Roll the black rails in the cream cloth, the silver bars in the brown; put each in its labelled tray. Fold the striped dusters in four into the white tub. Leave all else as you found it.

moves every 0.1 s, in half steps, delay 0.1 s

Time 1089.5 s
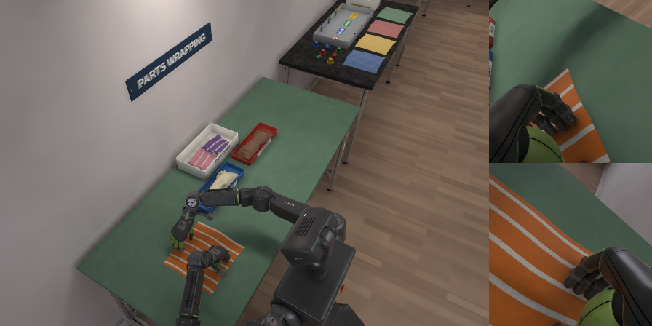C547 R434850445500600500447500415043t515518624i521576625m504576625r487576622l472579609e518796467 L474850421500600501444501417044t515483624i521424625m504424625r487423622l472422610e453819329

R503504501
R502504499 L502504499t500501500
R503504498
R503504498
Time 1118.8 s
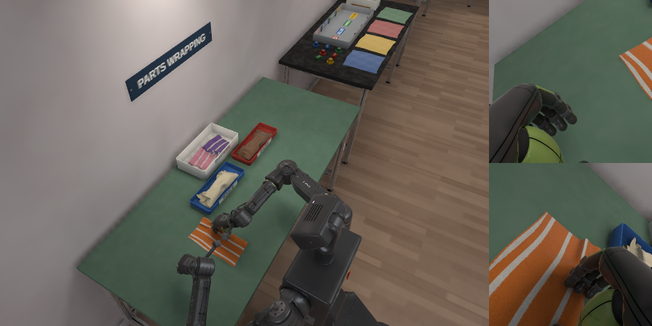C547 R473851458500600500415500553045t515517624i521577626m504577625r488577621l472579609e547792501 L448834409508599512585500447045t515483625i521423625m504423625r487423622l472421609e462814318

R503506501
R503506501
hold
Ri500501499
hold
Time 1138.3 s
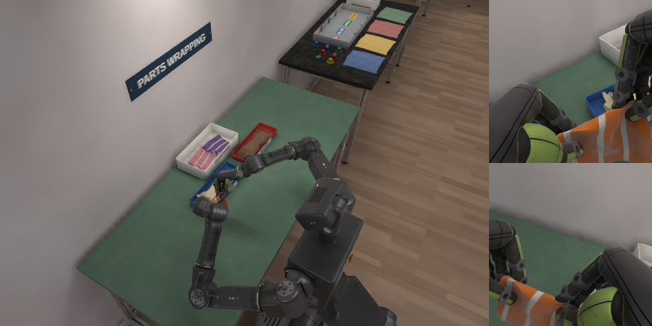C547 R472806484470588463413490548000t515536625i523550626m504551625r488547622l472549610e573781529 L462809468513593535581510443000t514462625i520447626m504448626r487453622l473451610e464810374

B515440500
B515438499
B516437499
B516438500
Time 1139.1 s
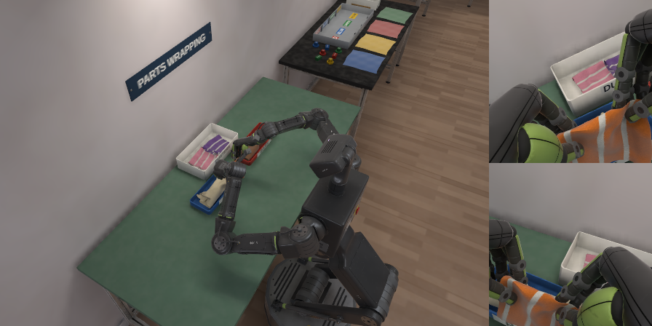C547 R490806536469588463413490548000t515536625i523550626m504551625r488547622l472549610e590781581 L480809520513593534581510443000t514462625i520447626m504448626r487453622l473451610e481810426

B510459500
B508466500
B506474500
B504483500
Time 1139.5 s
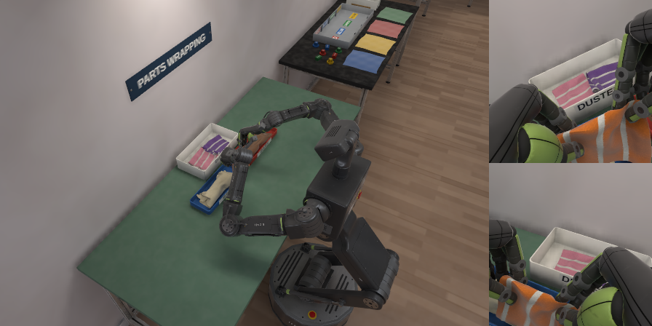C547 R496806555469588463413490548000t515536625i523550626m504551625r488547622l472549610e596781600 L486809539513593534581510443000t514462625i520447626m504448626r487453622l473451610e487810444

R501496494 B502492500
hold
hold
hold
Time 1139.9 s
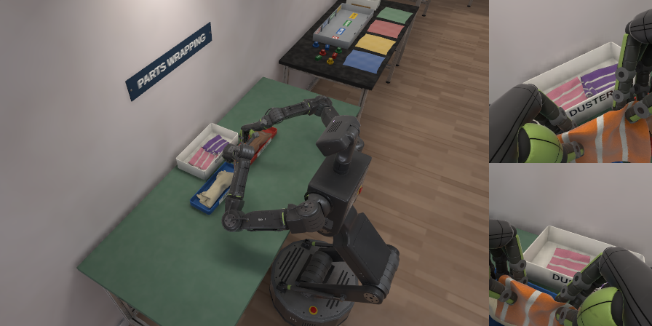C547 R497806559469588463413490548000t515536625i523550626m504551625r488547622l472549610e597781604 L487809543513593534581510443000t514462625i520447626m504448626r487453622l473451610e489810448

hold
R503498501
hold
hold
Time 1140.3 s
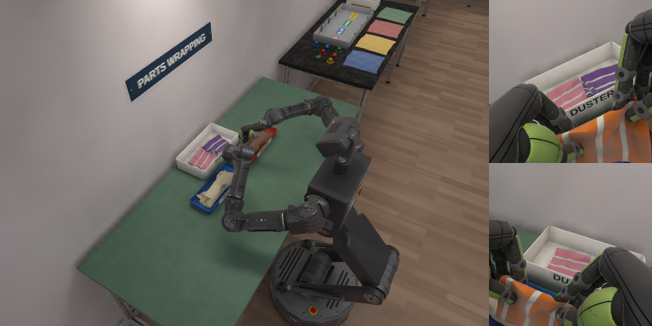C547 R497806558469588463413490548000t515536625i523550626m504551625r488547622l472549610e598781604 L487809543513593534581510443000t514462625i520447626m504448626r487453622l473451610e489810449

hold
hold
L501498497
hold
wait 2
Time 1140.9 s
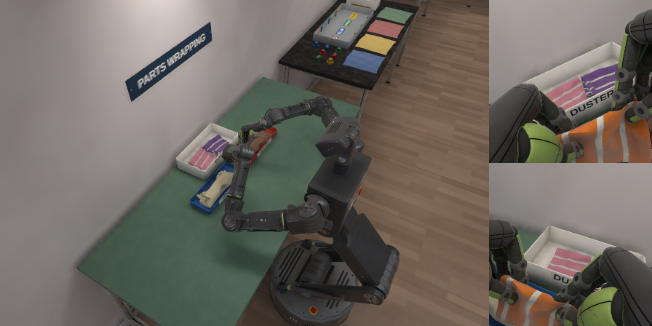C547 R497806558469588463413490548000t515536625i523550626m504551625r488547622l472549610e598781604 L487809543513593535581510443000t514462625i520447626m504448626r487453622l473451610e489810449

R489498505501500502500 L490498504501500502500
R477500512 L479500511
R467502519502500503500 L466502517500500504500
R460504523503500505500 L459502521501498506500
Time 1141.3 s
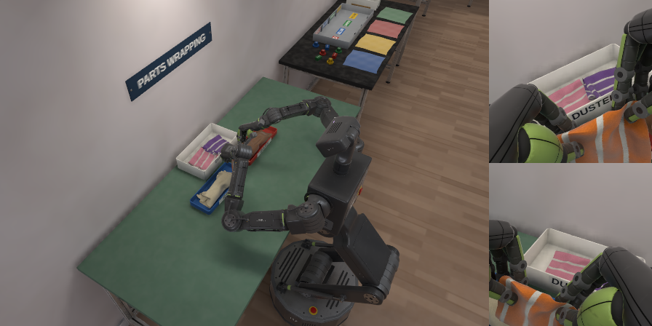C547 R494806560469588464413489548000t515536625i523550626m504551625r488547622l472549610e596782604 L484809545512593535581511443000t514462625i520447626m504448626r487453622l473451610e489810449

R458504524503500505500 L457502522501498506500
R458504524501500506500 L460504523503500508500
R460502523501500506500 L462504522503500508500
R462502522503500505500 L463504521501498506500
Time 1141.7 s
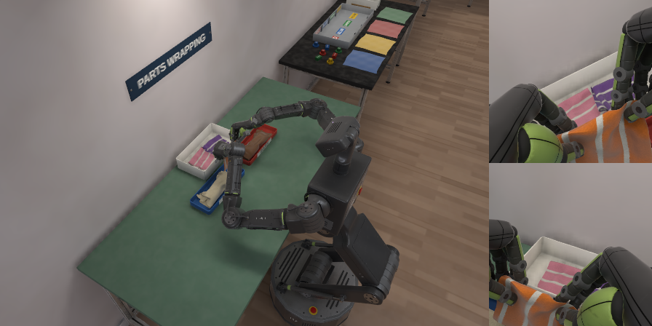C547 R484808566465587465413485548000t515536625i523550626m504551625r488547622l472549610e592784602 L474811550507593536581516443000t514462625i520447626m504448626r487453622l473451610e489809452

R463504521503500505500e478502490 L463504521501498506500
R466508521503502505500e480500491 L463506521503500505500
R466506521503502508500 L465508520505500504500
R468506520501500506500 L467510519503500505500
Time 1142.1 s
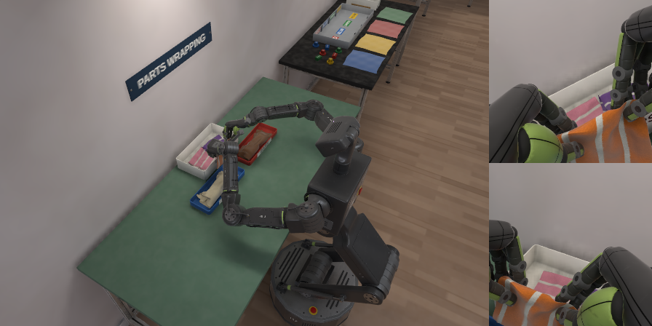C547 R475810571462587467414481547000t515536625i523550626m504551625r488547622l472549610e587784600 L465812555504593537580519444000t514462625i520447626m504448626r487453622l473451610e490808455

R471508518502500503500 L471510518503500505500
R473510517502500503500 L475510516
R475512516503500505500 L477514512502500503500
R475512516 L479514511502500503500
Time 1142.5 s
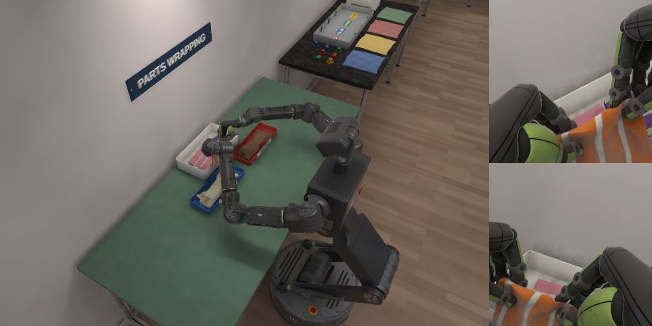C547 R468812575460586468415477547000t515536625i523550626m504551625r488547622l472549610e583786598 L458815560501592538580522444000t514462625i520447626m504448626r487453622l473451610e490808458

R476514515 L482514509502500503500
R478516514502500503500 L482514509
R480516513 L484516508504498502500
R481516512502502503500 L485516507
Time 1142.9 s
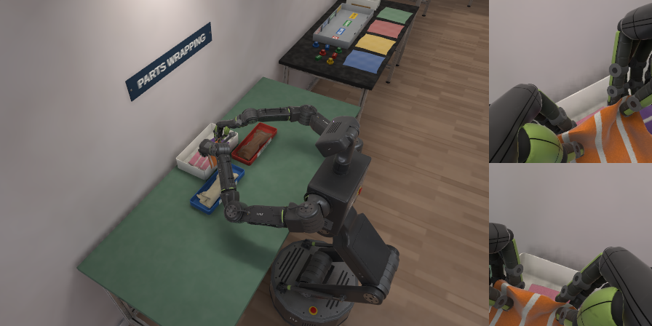C547 R462817579458586470415475546000t515536625i523550626m504551625r488547622l472549610e578789595 L453819563499592540579525445000t514462625i520447626m504448626r487453622l473451610e491810460

R483518511 L487516506502500503500
R483518511501500502500 L488516507
R485520510502500503500 L490516506501500502500
R485520510 L490516504501500502500
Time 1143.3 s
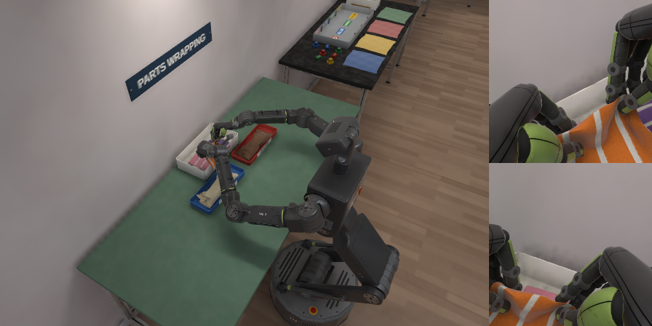C547 R458821582457585470415474546000t515536625i523550626m504551625r488547622l472549610e576791593 L451823565498591541579526445000t514462625i520447626m504448626r487453622l473451610e492811461

R486522509501500502500 L490518504502500503500
R488520507500500504500 L490518504
R488520507 L490516504501500502500
R488520507501500502500e485504488 L492514505502500503500
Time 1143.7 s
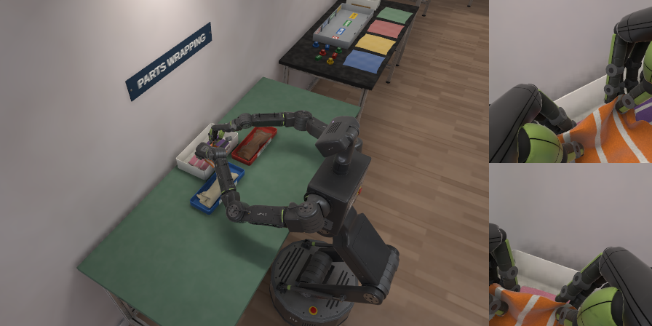C547 R455826584455584471416471546000t515536625i523550626m504551625r488547622l472549610e574794591 L448827566497591542579528445000t514461625i520447626m504448626r487453622l473451610e493812462

R488520507502500503500 L492514505e502500503
R490518506 L490514504504500502500
R490520506502500503500 L490512504504500502500
R490518506503502505500 L493514504502500503500
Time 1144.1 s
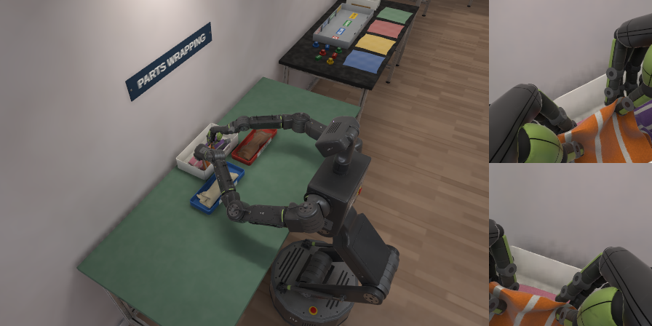C547 R452831586454584471416470546000t515536625i523550626m504551625r488547622l472549610e571796589 L446831568495590543578531445000t514461625i520447626m504448626r487453622l473451610e494813462

R492518505 L490512504503500505500
R493518507502500503500 L492512503
R493512504 L494510501501500502500
R497508502 L496506500501500502500
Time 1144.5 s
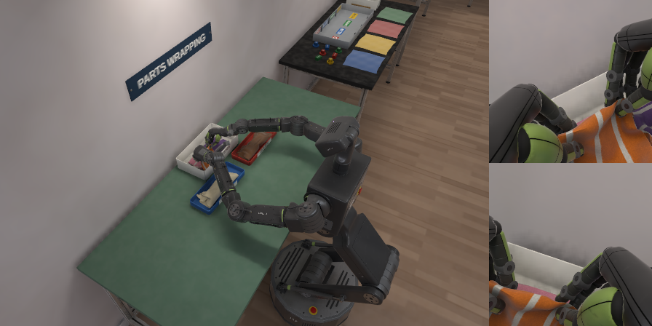C547 R449836587451583473417467545000t515536625i523550626m504551625r488547622l472549610e569799587 L444834569493589545577533446000t515461625i520446626m504448626r487453622l473451610e495814464

R500502500501500502500
hold
hold
hold
R502500499 L499500498501500502500
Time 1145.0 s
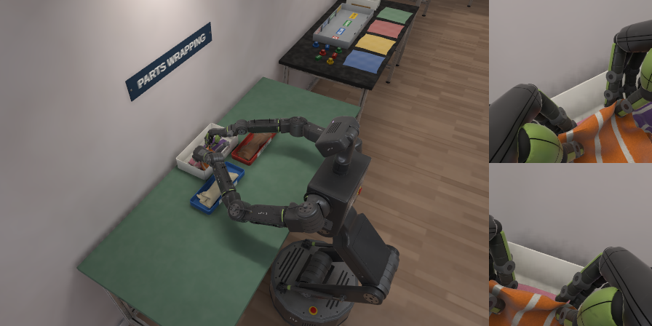C547 R448837588451583473418466545000t515536625i523550626m504551625r488547622l472549610e568799586 L443835569492589545577534446000t515461625i520446626m504448626r487453622l473451610e495814464

R498504501501502502500 L496504500
R495506503502502503500 L492506503502500503500
R492508505502500503500 L489506505505500504500
R490508504502500503500 L489508505505500504500
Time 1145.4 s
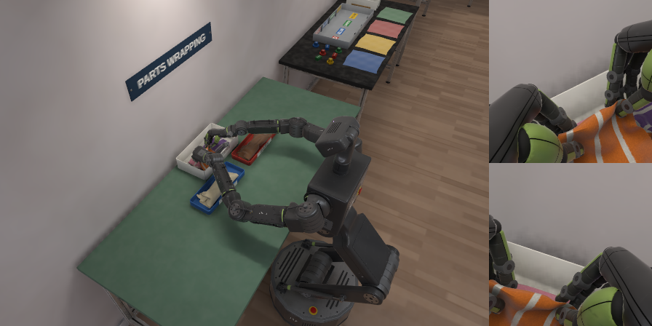C547 R447838588450582474418465546000t516536625i523550626m504551625r488547622l472549610e567800585 L442836570491589546577535446000t515461625i520446626m504448626r487453622l473451610e495814465

R492508505502500503500 L488508503502500503500
R492506505503500505500 L488508503502500503500
R490506506 L487506506503500505500
R490506506505500504500 L487506506503500505500
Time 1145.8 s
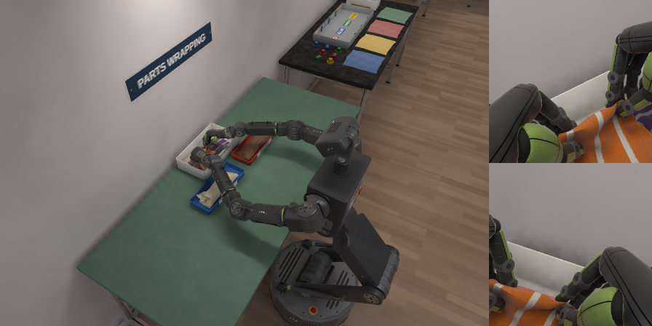C547 R444840590447581475419462545000t516536625i523550626m504551625r488547622l472549610e564802581 L439839572489587548576538447000t515461625i520446626m504448626r487453622l473451610e496815467

R490504506503500505500 L489506505503500505500
R490502506503500505500 L489506505503500505500
R492504505503500505500 L489506505503500505500
R495504503 L490504504
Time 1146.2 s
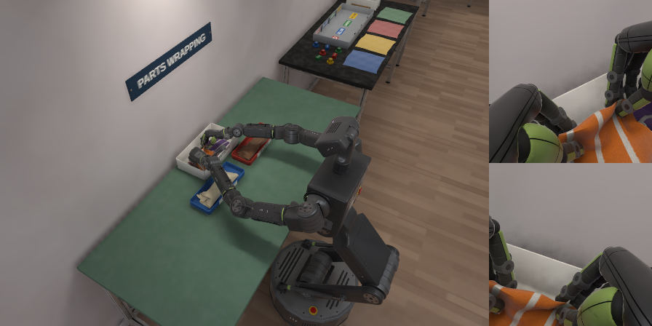C547 R441842592445580477420458544000t516536625i523550626m504551625r488547622l472549610e560804575 L435841574486586549574542448000t515461625i520446626m504448626r487453622l473451610e498814469

R498502501501502502500 L494502501502500503500
hold
R503496498501500502500
hold
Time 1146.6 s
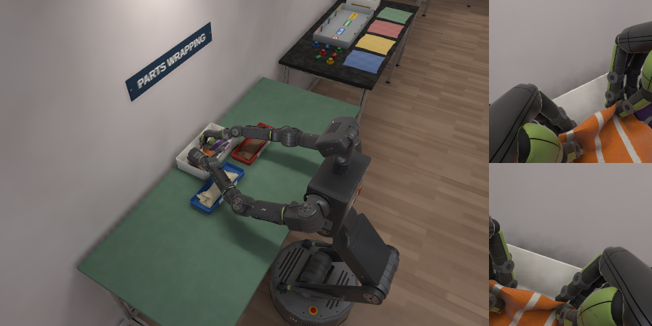C547 R439843593444580478421457544000t516536625i523550626m504551625r488547622l472549610e557805571 L434842575484585551573544448000t515461625i520446626m504448626r487453622l473451610e498814471

hold
L502496499i499515495
Lt502486495i500508497m500501498r500495500l499495500
L502496499t501502498i501494500m500491499r500489500l498489501
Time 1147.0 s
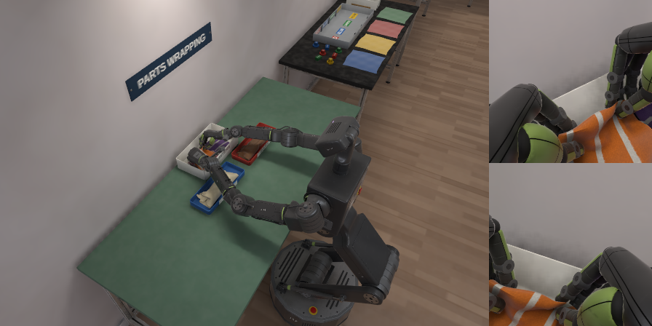C547 R439843593443579478421456544000t516536625i523550626m504551625r488547622l472549610e557805570 L433842575484585551573544449000t515461625i520446627m504448626r487453622l473451610e498813472

L501498497t500513499i501485500m500484499r499480500l500479500
L502498499t500515500i500485499m500485500r500485500
L502498499t500514500m500490500
L502498499499500498500t500505500i500496499r501495500l500495499
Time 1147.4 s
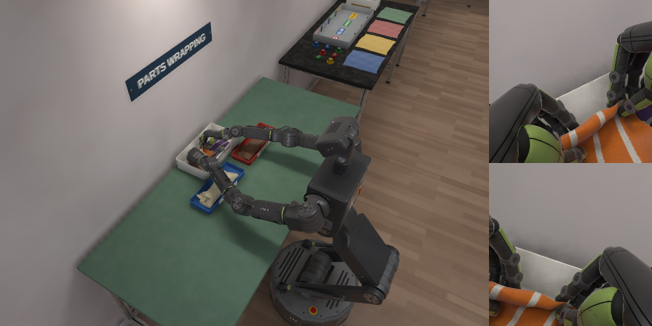C547 R439843593443579478421456544000t515536625i523550626m504551625r488547622l472549610e557805570 L433842575484585551573544449020t515470624i521435626m504435625r487436622l472433610e498813472

L500498500
hold
L502498499
hold
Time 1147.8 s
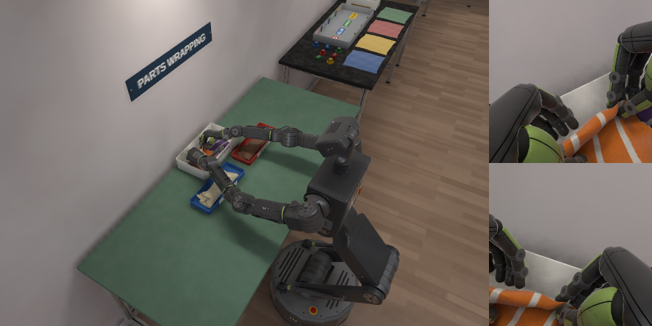C547 R439843593443579478421456544000t515536625i523550626m504551625r488547622l472549610e557805570 L433842575485585550574543448029t515475624i521431625m504431625r488431622l472428609e499812473

L502498499
hold
hold
hold
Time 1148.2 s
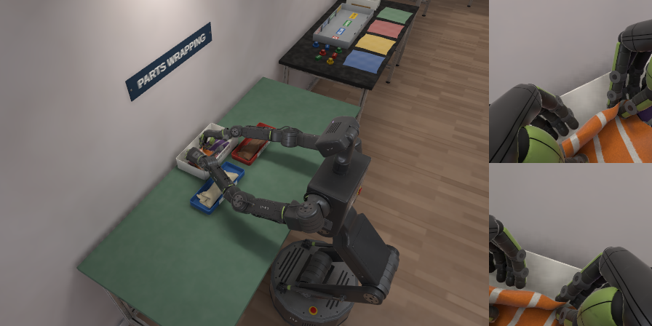C547 R439843593443579478421456544000t515536625i523550626m504551625r488547622l472549610e557805570 L432842575485585550574544448029t515475624i521431625m504431625r488431622l472428609e499812474

hold
hold
L507496496
hold
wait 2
